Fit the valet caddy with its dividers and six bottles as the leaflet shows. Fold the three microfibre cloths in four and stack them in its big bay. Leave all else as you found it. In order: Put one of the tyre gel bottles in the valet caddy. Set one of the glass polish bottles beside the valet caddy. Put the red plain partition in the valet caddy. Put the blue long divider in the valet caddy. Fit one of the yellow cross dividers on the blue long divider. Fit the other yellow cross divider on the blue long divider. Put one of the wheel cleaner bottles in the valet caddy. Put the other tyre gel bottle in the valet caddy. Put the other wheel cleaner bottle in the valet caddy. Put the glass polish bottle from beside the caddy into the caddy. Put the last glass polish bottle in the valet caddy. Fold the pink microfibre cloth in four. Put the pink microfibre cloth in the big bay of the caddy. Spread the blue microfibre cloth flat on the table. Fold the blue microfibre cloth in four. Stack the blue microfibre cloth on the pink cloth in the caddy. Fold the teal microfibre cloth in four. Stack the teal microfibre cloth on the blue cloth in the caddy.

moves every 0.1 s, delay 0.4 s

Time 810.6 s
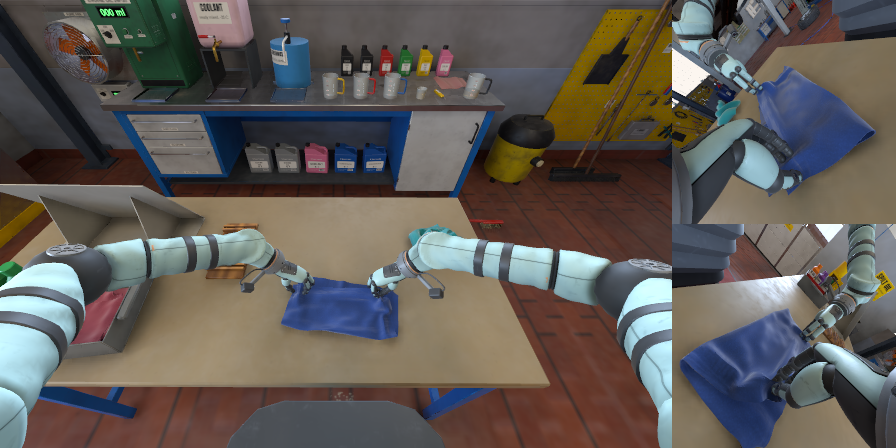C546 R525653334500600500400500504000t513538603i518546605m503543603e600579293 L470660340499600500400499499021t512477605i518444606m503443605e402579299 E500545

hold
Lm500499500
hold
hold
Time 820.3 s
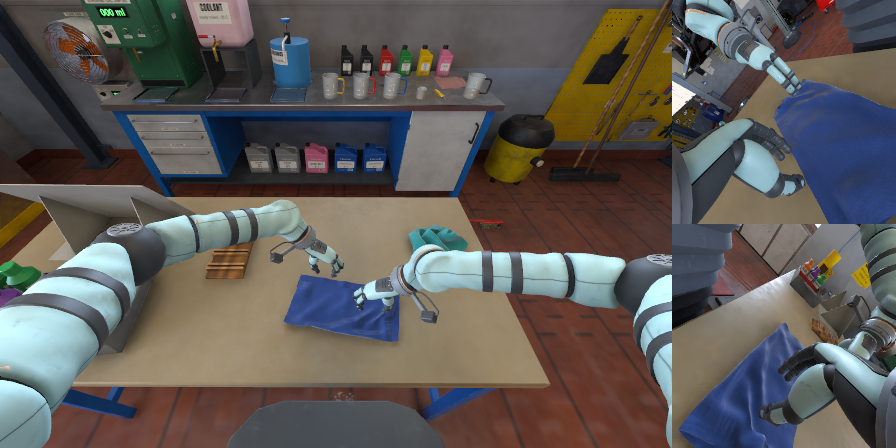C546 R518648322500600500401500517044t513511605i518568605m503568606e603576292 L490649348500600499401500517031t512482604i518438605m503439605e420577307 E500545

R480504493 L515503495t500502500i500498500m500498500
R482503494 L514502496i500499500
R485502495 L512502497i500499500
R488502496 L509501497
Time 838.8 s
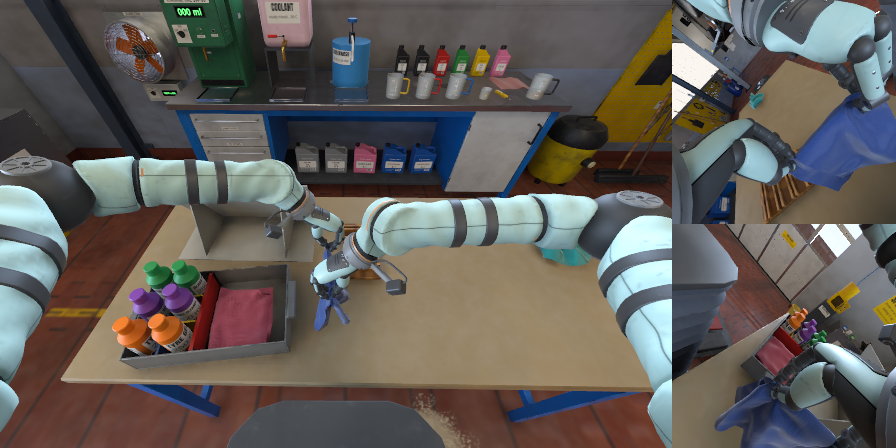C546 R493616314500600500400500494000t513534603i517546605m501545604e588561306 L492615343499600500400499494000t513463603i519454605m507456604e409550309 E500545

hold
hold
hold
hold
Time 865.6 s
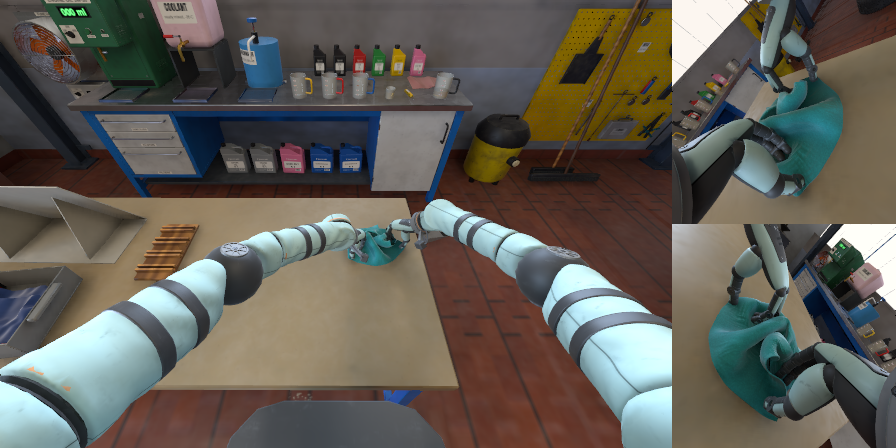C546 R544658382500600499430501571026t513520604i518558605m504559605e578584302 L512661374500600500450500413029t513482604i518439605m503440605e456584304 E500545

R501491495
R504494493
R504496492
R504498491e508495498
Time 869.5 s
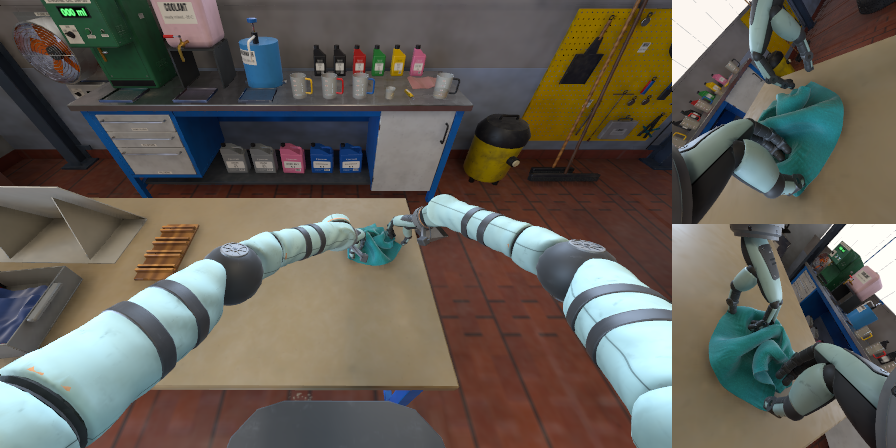C546 R544653380501600500429500570026t513520604i518558605m504559605e584580302 L512661374500600500450500413029t513482604i518439605m504440605e456584304 E500545

R501507496
R500508498
R499509498
R499508498
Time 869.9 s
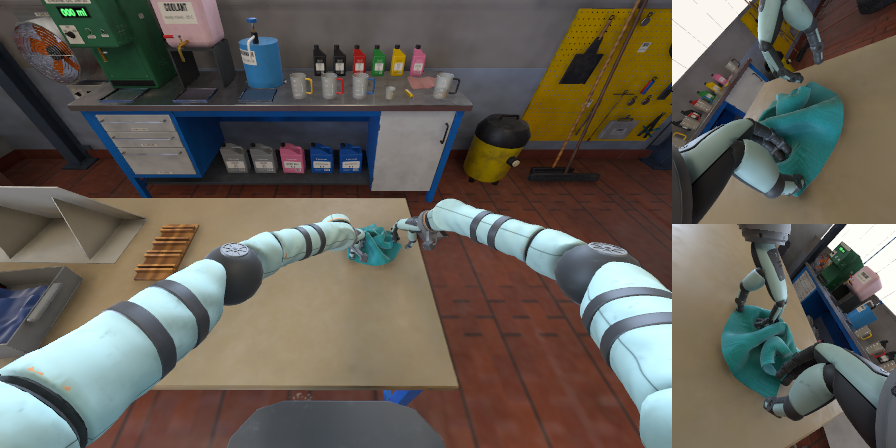C546 R547654377501600500429500570026t513520604i518558605m504559605e589579300 L512661374500600500450500413029t513482604i518439605m504440605e456584304 E500545

R499506499
R499504499
R499503498
R499501498
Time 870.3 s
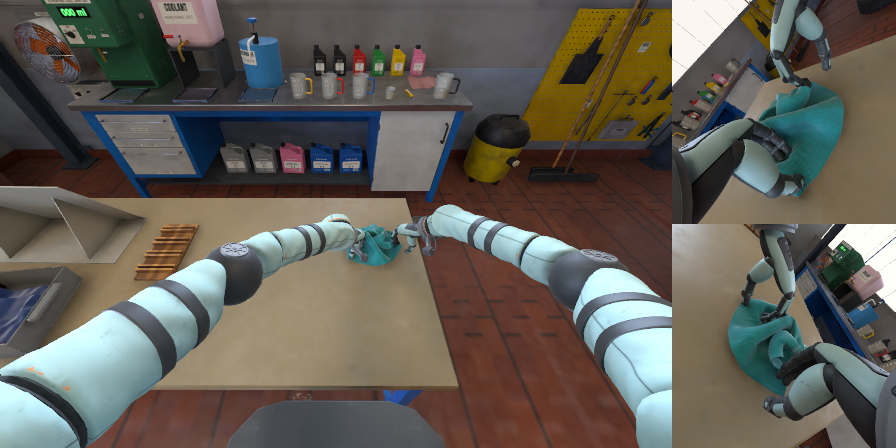C546 R547658376500600500429501570026t513520604i518558605m504559605e588582299 L512661374500600500450500413029t513482604i518439605m504440605e456584304 E500545

hold
hold
hold
hold
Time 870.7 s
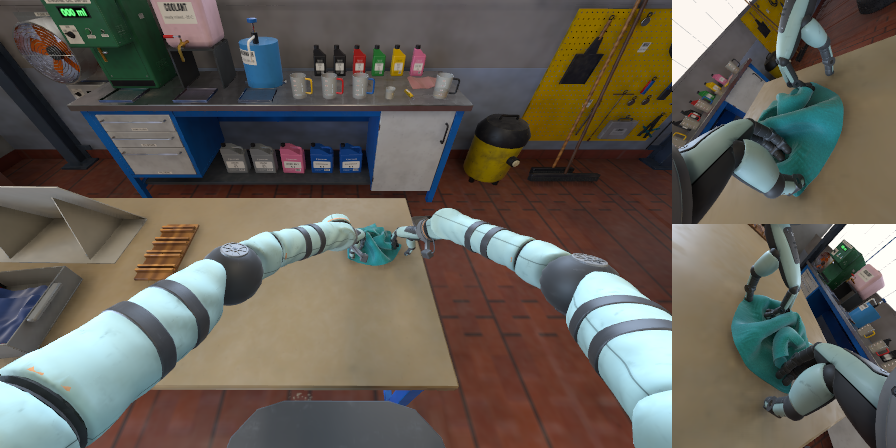C546 R547661376500600500429500570026t513520604i518558605m504559605e586585299 L512661374500600500450500413029t513482604i518439605m504440605e456584304 E500545

R499499498
R500499496
R500499493m499500500
R501499491
R501499491
R501499492
R501499492i500501501
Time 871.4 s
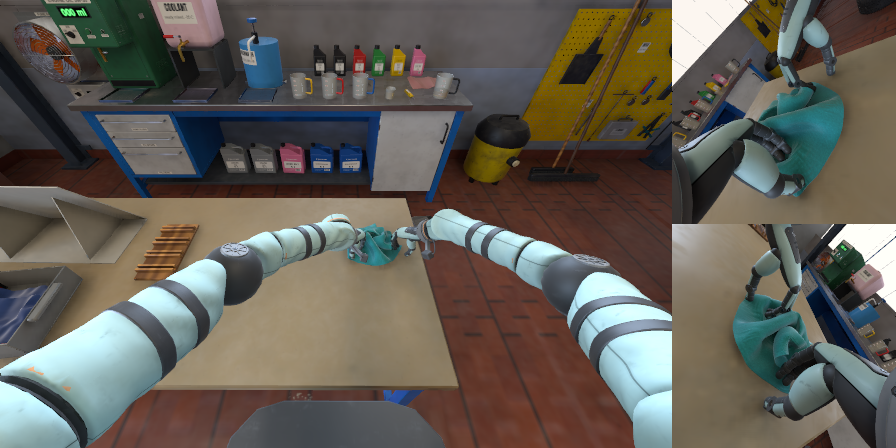C546 R548661375500600500429500570026t513520604i518558605m504559605e587584299 L512661374500600500450500413029t513482604i518439605m504440605e457584304 E500545

R501499491m500500501
R501500491
R502500492
R501500491i500499500m501500500
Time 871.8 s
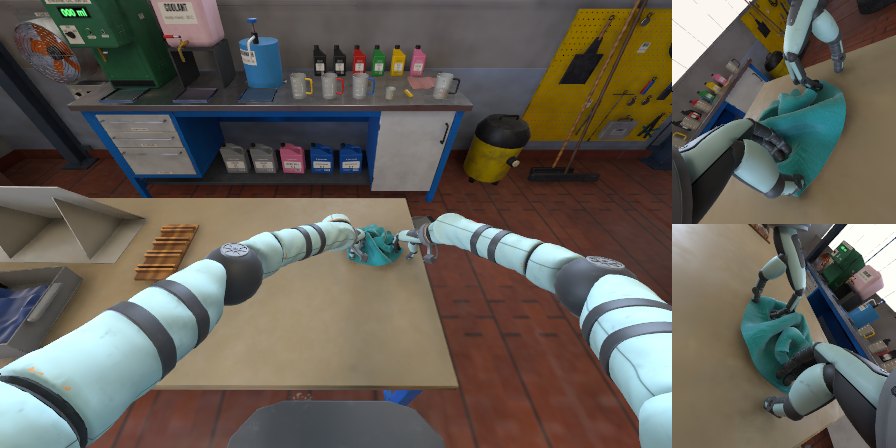C546 R548661373500600500429500570026t513520604i518559605m503559605e590584298 L512661374500600500450500413029t513482604i518439605m503440605e456584304 E500545

R501500491i500498499
R501500492m501500499
R501499491
R501499491
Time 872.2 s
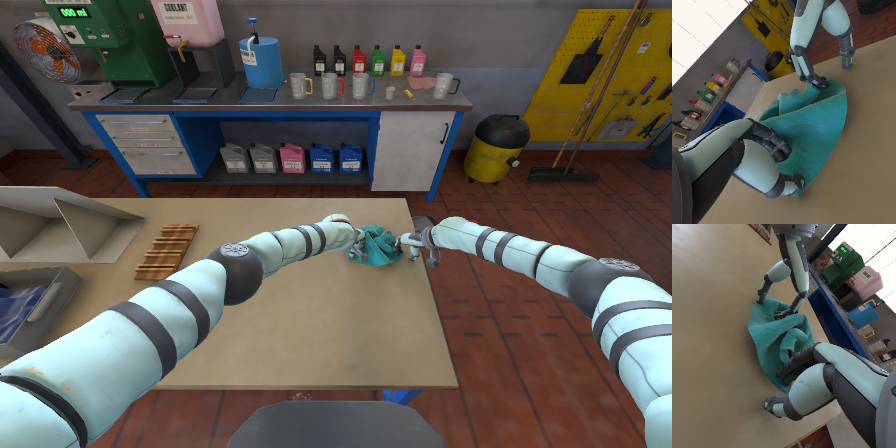C546 R549661370500600500429500570027t513520604i518560606m503559606e593583296 L512661374500600500450500413029t513482604i518439605m504440605e457584304 E500545

hold
Rm499500500
hold
R499499499i501500500
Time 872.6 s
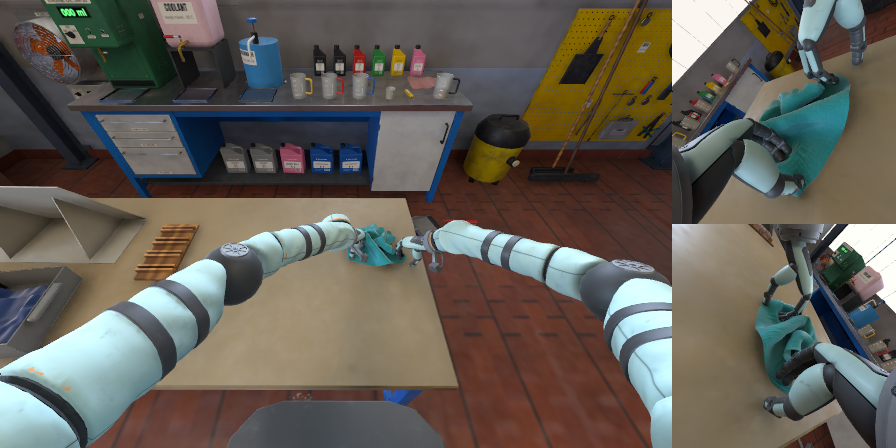C546 R550661366500600500429500570026t513520604i518558605m504558605e596582294 L512661374500600500450500413029t513482604i518439605m504440605e456584304 E500545

hold
Rm500500501
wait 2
R499498499
R499497499t500501500i499500500
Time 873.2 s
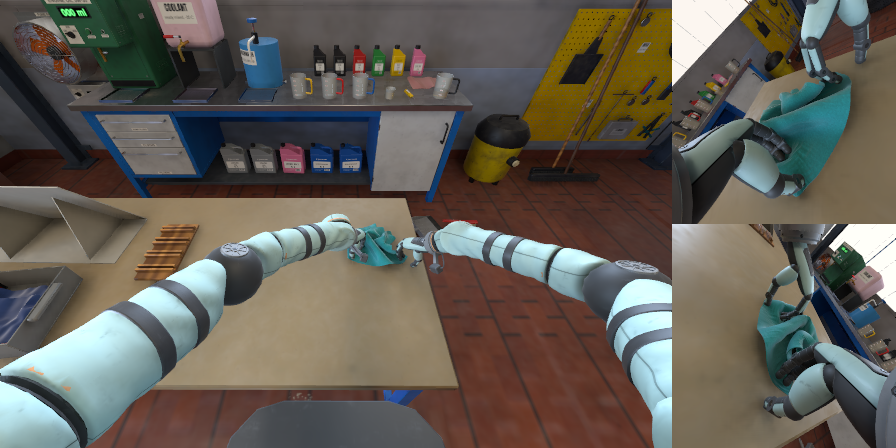C546 R550661366500600500429500570026t513520604i518558605m503558605e597581294 L512661374500600500450500413029t513482604i518439605m504440605e456584304 E500545

R499496499500501500500t500502500i499499500m500499500
R499495499t500505499i499498500m500498499
R498494499t500501500i500499500m500498500
R497494500t500503500i500499500m500498500
R496495501t501508498i500495499m500497499
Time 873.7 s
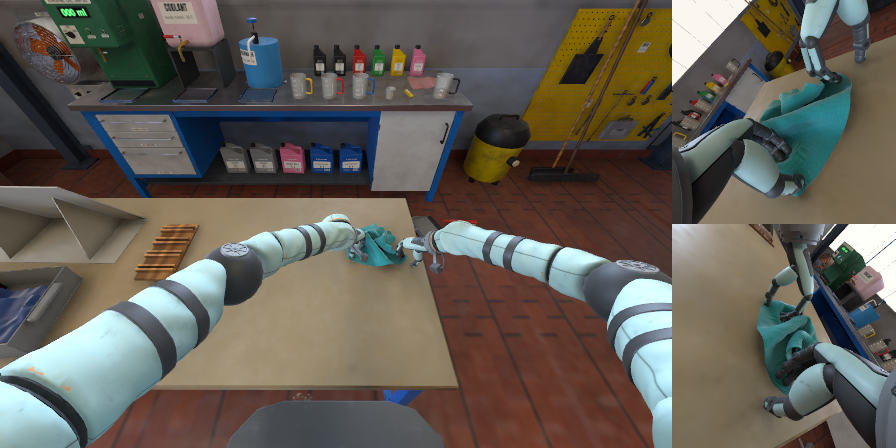C546 R550661366500600500429500570026t513520604i518558605m503558606e597581294 L512661374500600500450500413029t513482604i518439605m504440605e456584304 E500545

R495496503t500499500i500500501m500501500
R495498503i500501500m500501500
R495498503
R495498503i500501500
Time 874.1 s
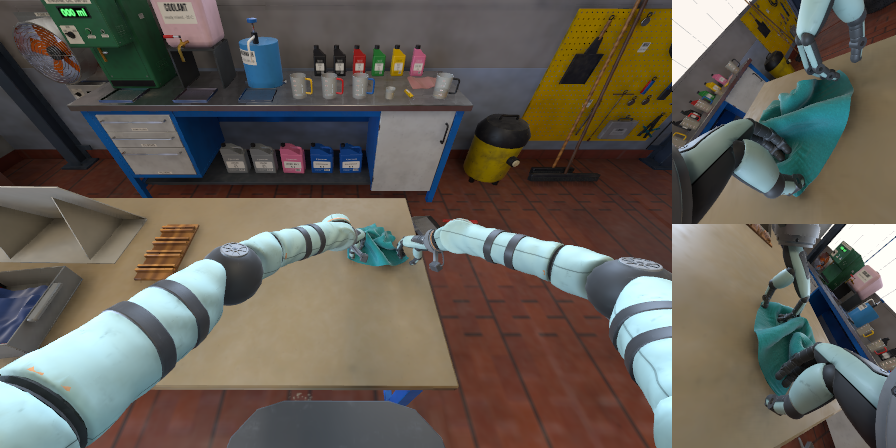C546 R550659366500600500430500571020t513523604i518557605m503556605e597580294 L512661374500600500450500413029t513482604i518439605m504440605e456584304 E500545

R495499503
R495500502
R496501501
R498502500
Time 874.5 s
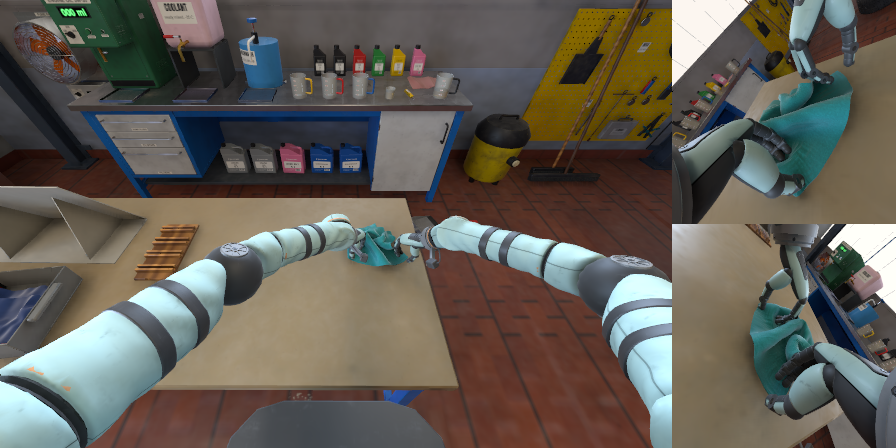C546 R548659368500600500429500571021t513523604i517556605m503556605e596580295 L512661374500600500450500413029t513482604i518439605m504440605e456584304 E500545

R499502499
R499501499
hold
hold
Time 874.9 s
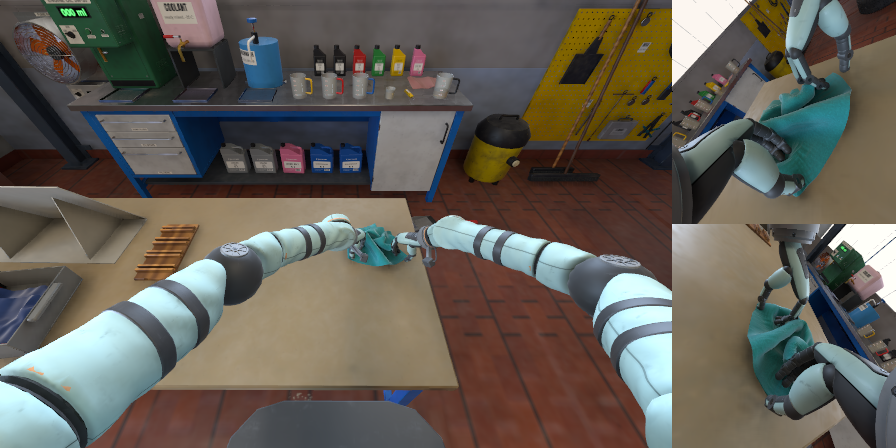C546 R546660369500600500429500571022t513522604i518557605m503556605e593582296 L512661374500600500450500413029t513482604i518439605m504440605e456584304 E500545

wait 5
R498499499
R498500499 L499499498
Rm501501501 L499500498
hold
R499501499500500500500
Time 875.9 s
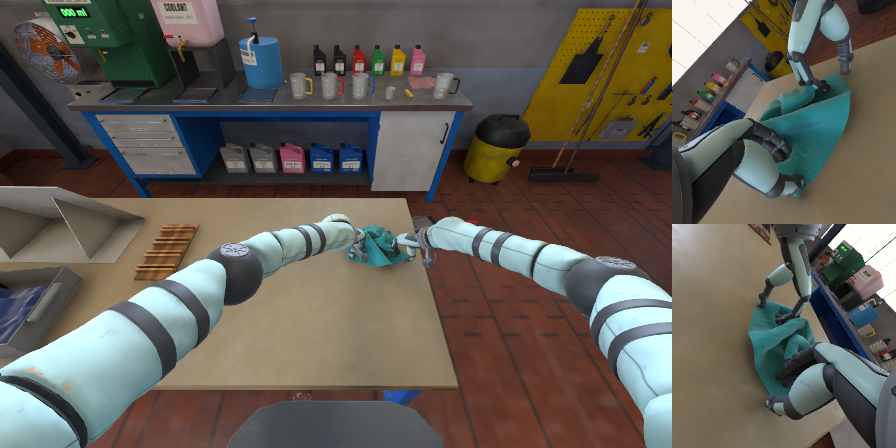C546 R546661370500600500430500571022t513522604i517557605m503556605e592583296 L512661374500600500450500413029t513482604i518439605m503440605e456584304 E500545

L499500498m500499501
R500501498500500500500t500502500i500499500m499500500
Rt501509498i500494499m499497499 L498500498t501486497i500508498m500504499
Rt500502500i500499500m500499500 Lt502473491i499517495m500508497
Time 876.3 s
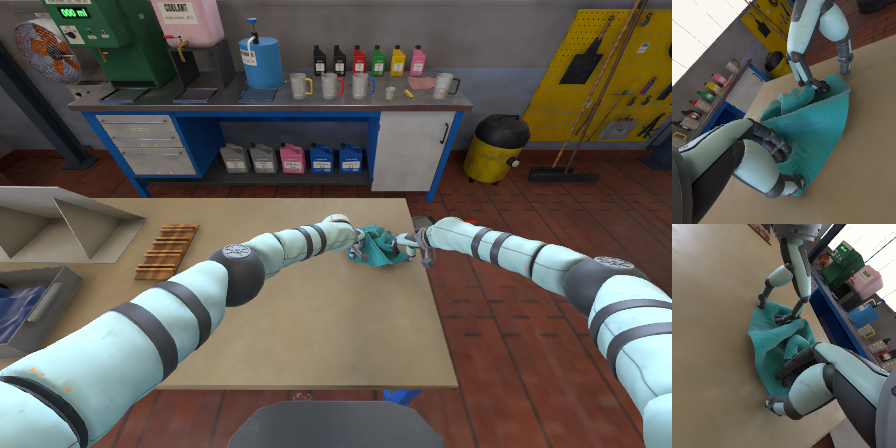C546 R546661370500600500430500571022t513522604i517556605m504556605e592583297 L512661374500600500450500413029t513482604i518440605m504440605e457584304 E500545

Rt501509497i500494498m500497499 L499501498t504467486i499522493m500511496
Rt501511497i500493498m500496499 Lt502480492i500514496m500508498
Rt501509497 Lt501493498i500507498m500504500
Rt500504499i500497499m500498500 L498499497t500498501i500504500m500500502
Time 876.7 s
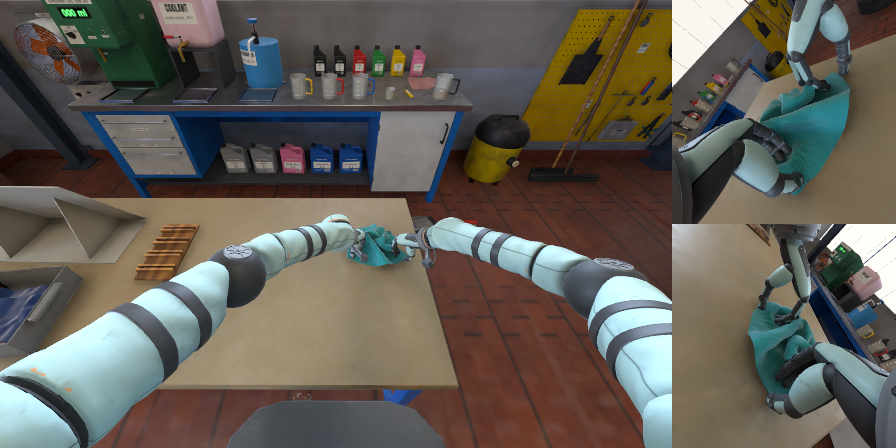C546 R546661370500600501430499571015t513526603i517553605m503554604e592583297 L512661374500600500450500413020t513475603i518444604m504442604e458584303 E500545

Rt499499501i500500501 Lt499501501i500502500
R499500499t499496502i500502501m500501501 L498500498t499503502i500501501
Rt499495502i500502501 Lt499504502m500500501
R499501499 Lt499505502i500499501m500499501
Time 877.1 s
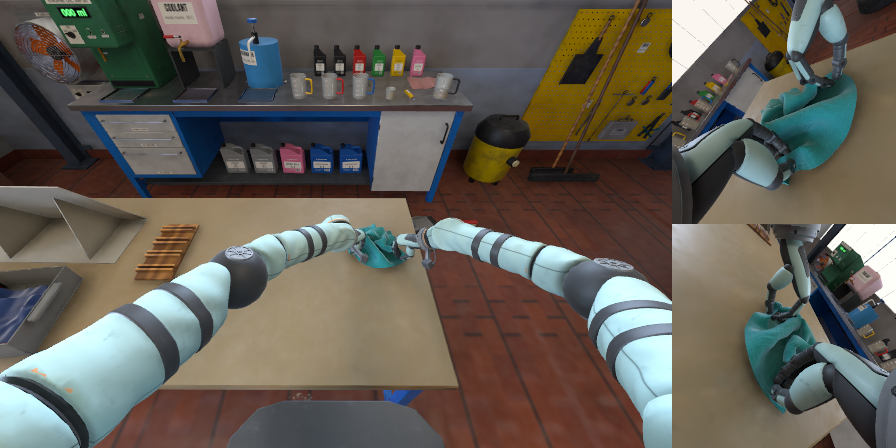C546 R546662370500600500430500571000t514535601i517547603m503550603e592583297 L512661374500600500450500413000t514463600i517451603m503450603e458585303 E500545

Rt500495502i500503502m500501502 Lt500505502
Lt500504501i500498501
Rt500494502i500504502m500503502 Lt500505501i500496501m500497501
Rt499494501i500506501m500504501 Lt500507501i500494501m500495501
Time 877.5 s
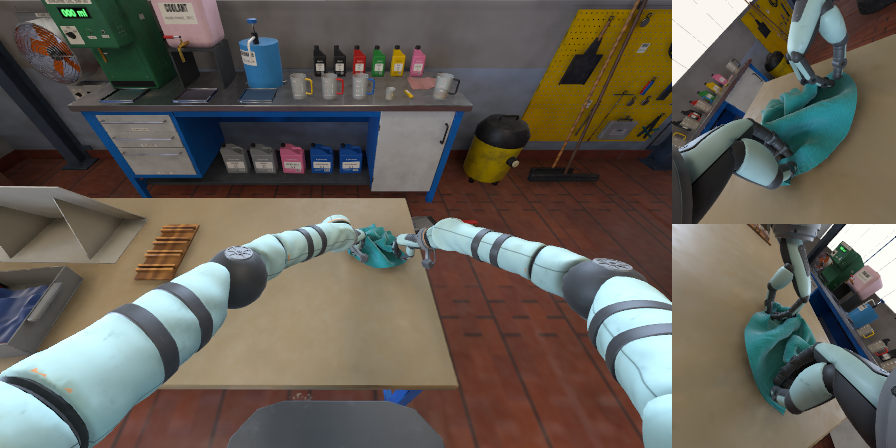C546 R546662370500600500430499571003t513533602i517547603m503549603e592584297 L512661374500600500450500413003t513466602i517451604m503450604e458585303 E500545

R500501498t499494501 Lt500507501i500493501m500495501
Rt499493502i501507502m500505502 Lt500507501i501493501m500495501
R499501499t500493502i501506502m500505502 Lt500506501i501494502m500495502
Rt500499501i500502501m500501501 L498500499t500498500i500499501m500499501
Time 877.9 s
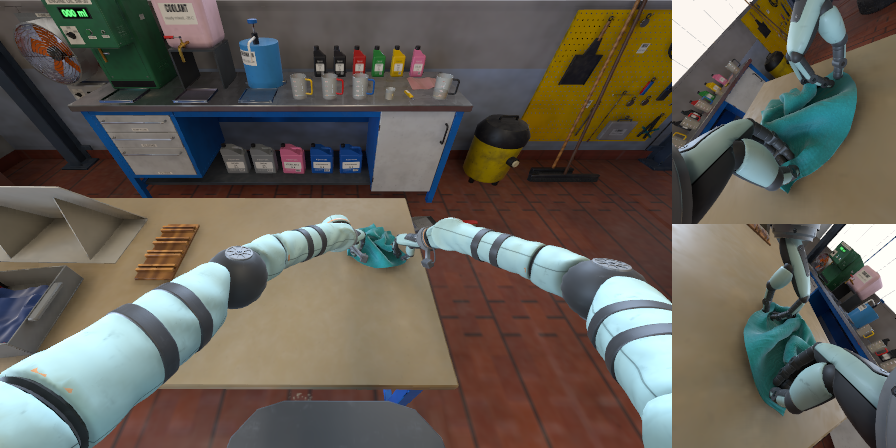C546 R546661370500600500430499571004t513532603i517547604m504549604e592584297 L512661374500600500450500413008t513471603i517451604m504449604e458585304 E500545

Rt501508498i500496499m500498500 Lt501488497i500505499m500503500
Rt502515495i500491497m500495499 Lt502478493i499512496m500506498
R499501499t501512495i500492497 Lt502477491i499514495m500507497
Rt502515493i499490496m500495498 Lt503476487i499516493m500509497
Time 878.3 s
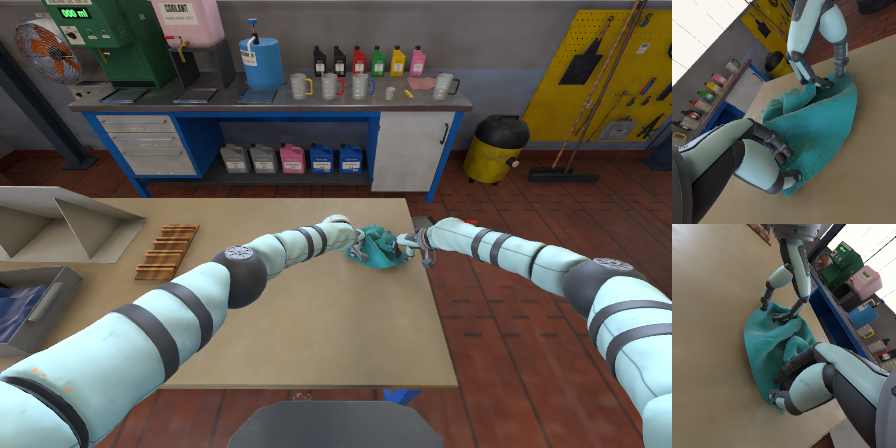C546 R546661370500600500430500571008t513529603i518550605m504551604e592583297 L512661375500600500450500413018t513476604i518446605m504445605e458585304 E500545

Rt501511495i499492497m500497499 L498500497
Rt500491504i500504502m500502502 Lt504475486i500518492m500507498
Rt501496503i500501501m500502502 L498499498t505474485i502519491m501507497
Rt502508497i500493497m500498499 Li501520491
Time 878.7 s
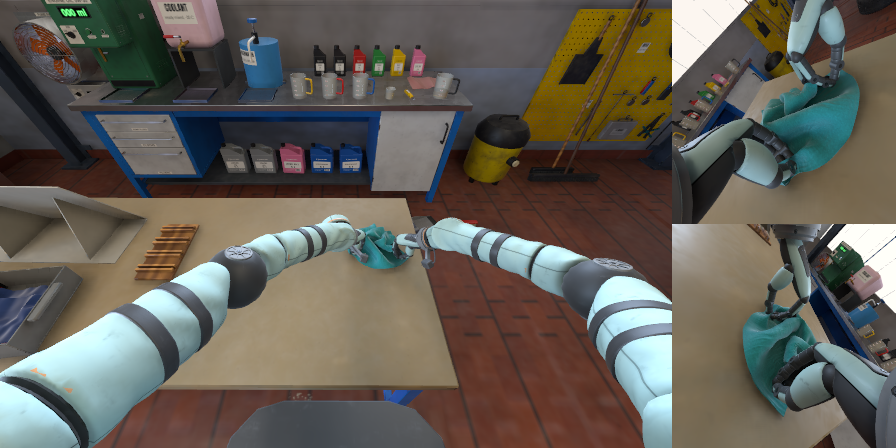C546 R546662370500600500430500571000t513538601i518545603m504546603e592583297 L512661374500600500450500413000t514464601i517452603m504451603e458585303 E500545

R499502499t500498501i500502501m500502501 L498501499t503475486m501507497
Rt500503499i500499499m500500501 Lt503478488i499518492
R500501499t501506498i500497499m500499500 Lt502480490i499516493m500506498
Rt503515493i499490496m500496498 L499501498t503474484i498521490m500508496
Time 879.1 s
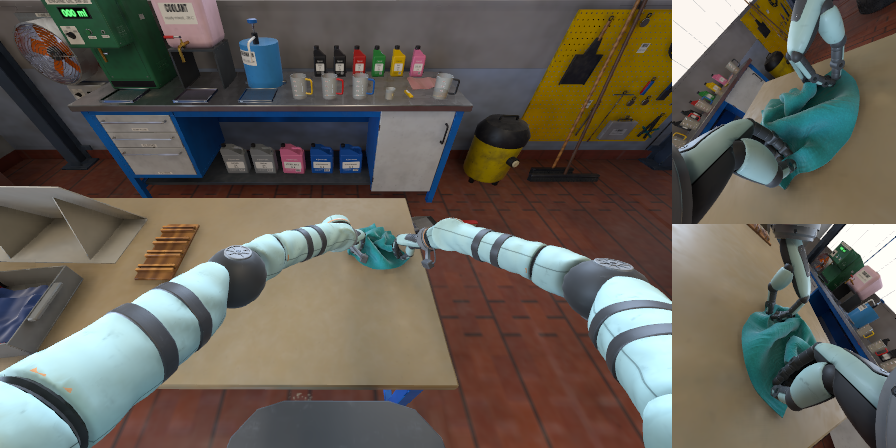C546 R546661370500600500430500571000t513536603i517546604m504546604e592583297 L512661374500600500450500413000t514463602i518451604m504453603e458585303 E500545

Rt504525485i499483492m500492496 Lt503472483i498522490m499509496
Rt505527483i499482490m501491496 Li497522489
Ri499482490m501492496
Ri499482490 L498501498t504471482i499523489m501509496
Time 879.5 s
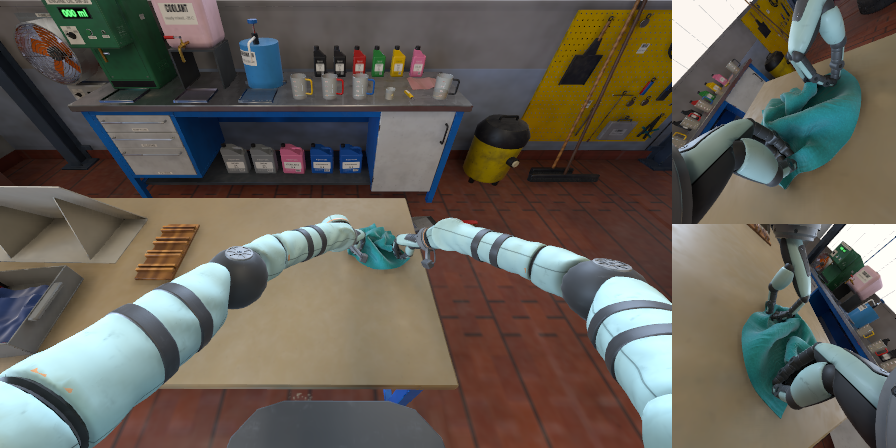C546 R546662370500600500430500571000t512538602i518545604m504544603e592584297 L512661375500600500450500413000t515463602i519451604m505454604e459585303 E500545

R499499500t501495504i500501502m499499502 L499499499500500500500i498523488m502509495
Rt501495504
Rt501497503i500500502m500498502 Lt504470481
Rt501502501i500497500m500496501 L499499498
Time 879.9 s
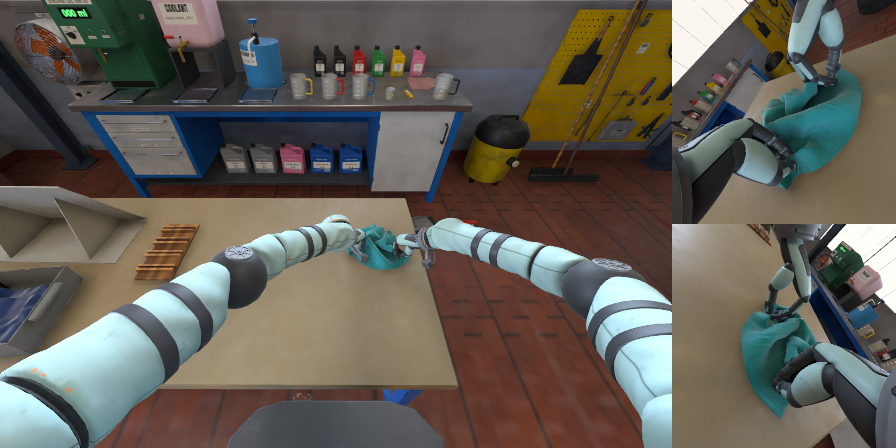C546 R546662370500600500430500571000t512543601i518543603m504544603e592584297 L512661375500600500450500413000t514463602i518452605m502455604e458585303 E500545

Ri500496499m500496500 Lm499509495
Ri500495499m500496500
R500501498t502512496i499493497m500497498
Rt504527488i498484493m501493496
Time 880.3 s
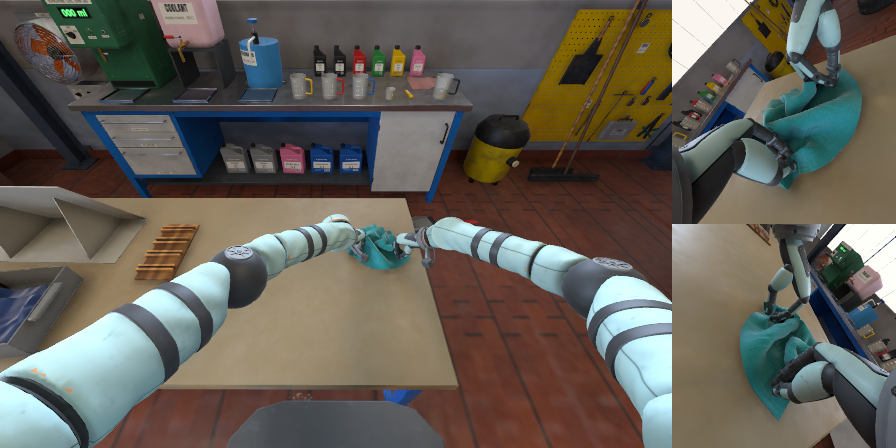C546 R546661370500600500430500571000t511538604i518544605m504542605e592583297 L512661374501600500450501413000t515463602i518452605m505455604e458585303 E500545

Rt507538477i496476486m501488492 L499500499
Rt507537476i497475485
Li498523488
R500501499
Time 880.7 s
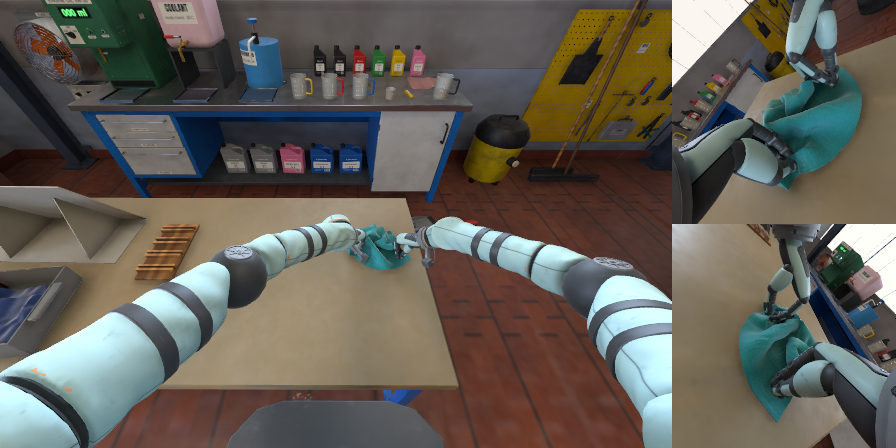C546 R546661370500600500430500571000t511541604i518542605m504540605e592583297 L512661374501600500450500413000t514463602i518452605m503455604e458584303 E500545

Rt507534477i497478487
Rm501488493 L498501498
hold
hold
R499501499
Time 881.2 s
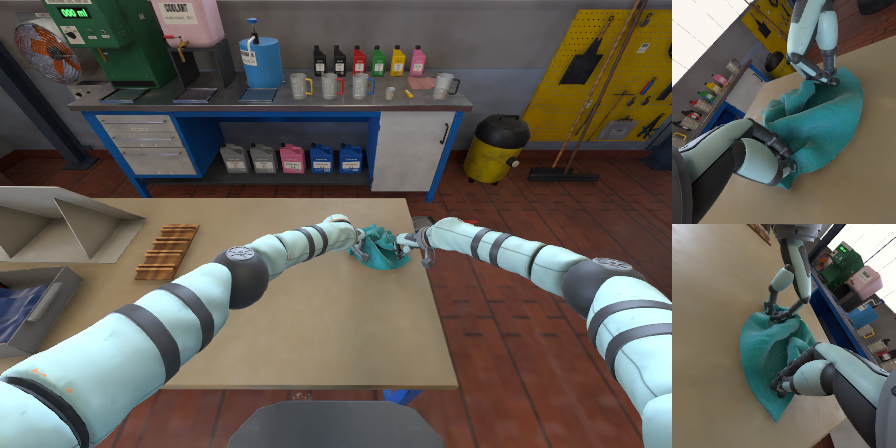C546 R546661370500600500430500571000t512544603i518540605m504539604e592583297 L512661375501600500450501413000t514463602i518452605m503455604e459585303 E500545

L498500498
hold
Rt507532478
L498501498
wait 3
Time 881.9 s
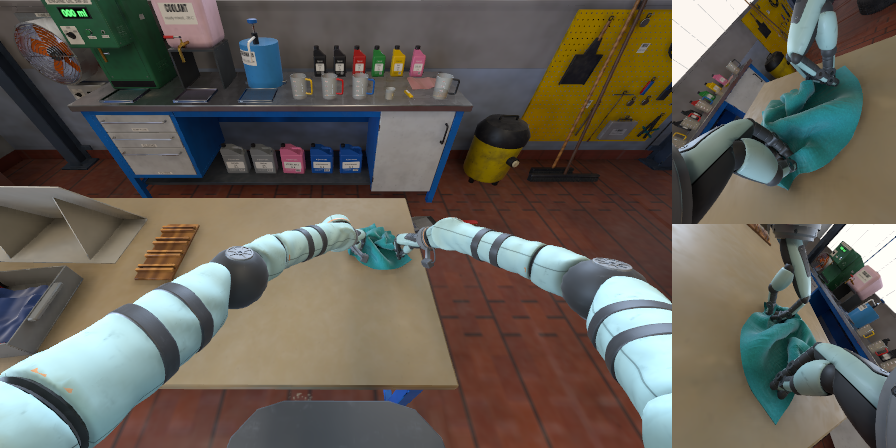C546 R546661370500600500430500571000t511546603i518540605m503538604e592583297 L512661375501600500450501413000t514463602i517452605m503455604e459585303 E500545

L498500498
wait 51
R499499499
R500498499500501500500
R500497499500502500500
R500495499500502500500
R499494499500502500500
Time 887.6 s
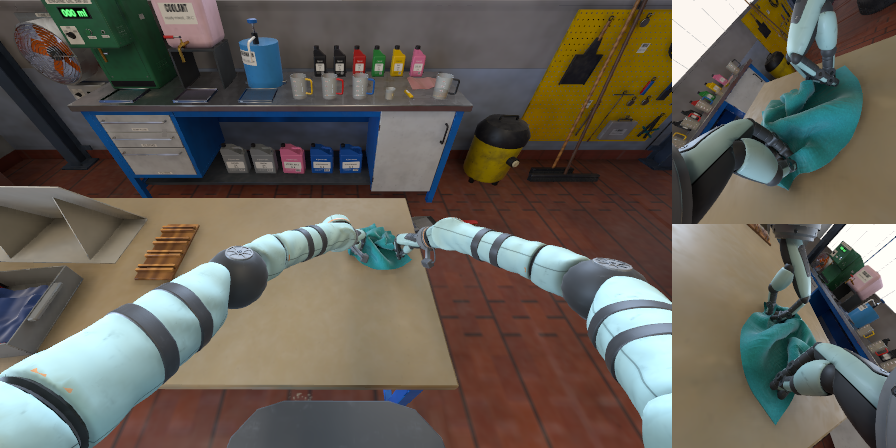C546 R546661370500600500430500571000t511546603i518540605m503538604e592583297 L512661374501600500450501413000t514463602i517452605m503455604e458585303 E500545

R499494499500502500500
R500495500
R500497500500501500500
R499498499t501492502i500502500m500503501
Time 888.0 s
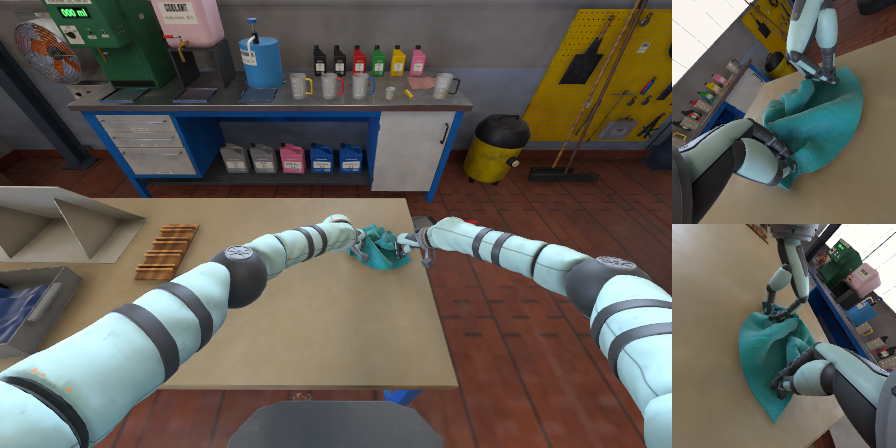C546 R547661370500600500431500573000t511546602i518540605m503538604e593582297 L512661374501600500450501413000t514463602i517452605m503455604e458584303 E500545

Rt500491501i501502501
Rm500503501
R499498499t499497499i500497499m500501500
Rt499496500i500498499
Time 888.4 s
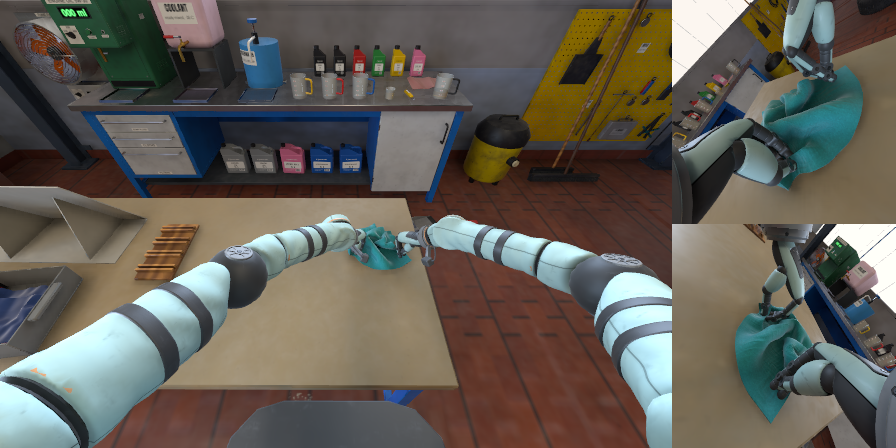C546 R547659370500600500433500574000t511546602i518540605m503538604e594581297 L512661374501600500450501413000t514463602i517452605m503455604e458584303 E500545

Rt499498500
Ri501499500
R499498499500501499500t498496500i501500500m499502501
R499498499500502499500t498494501i501502501m499503501
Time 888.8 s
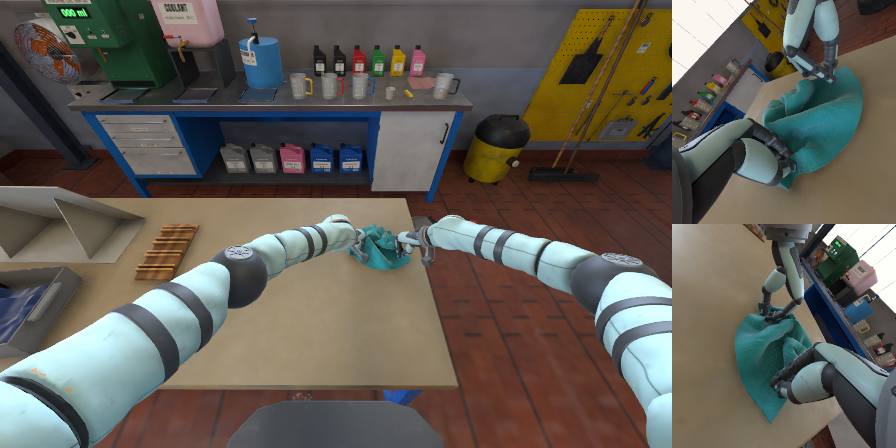C546 R547659370500600500433500574000t512542602i519542606m503540605e594581297 L512661374501600500450501413000t514463602i517452605m503455604e458584303 E500545

R499498499500503500500t497487501i500508502m499509501
R499498500500503500500i502510502m499508501
R499498500500503500500t498488501i501508502m500509501
R499498499500503500500t500494501i500505501
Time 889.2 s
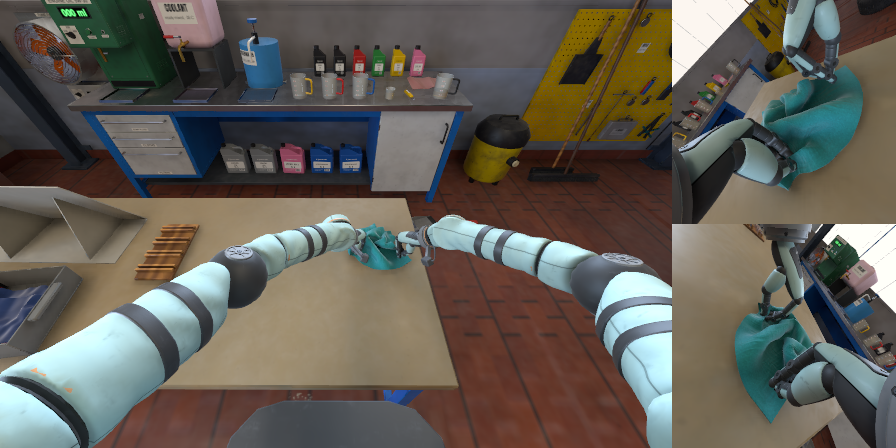C546 R547659370500600500434500575000t512542601i521541605m503539604e594580297 L512661374501600500450501413000t514463602i517452605m503455604e458584303 E500545

R499498499500504500500t501494501i499506500m501506500
R499498500500504500500t501497501i499506500m501503500
R500498500500503500500t501495501i499505499m501506500
R500498499500503500500t501499501i499507500m500502500
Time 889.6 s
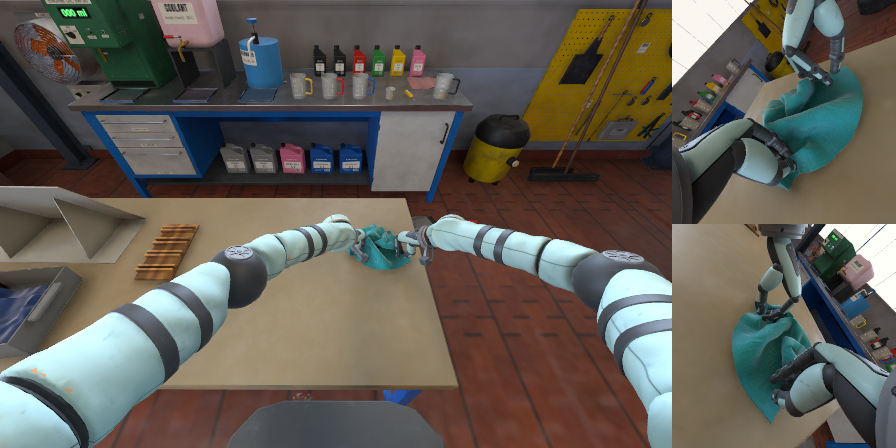C546 R547659370500600500437500577005t510530602i521548607m502547605e594580297 L512661374501600500450501413000t514463602i517452605m503455604e458584303 E500545

R499498499500503499500t501496501i499506499m500505500
R499498499500503499500t501499500i499501498m500501500
R499498499501503500500t501495500i499502498m500504500
R500498500501503500500t501496501m500504500
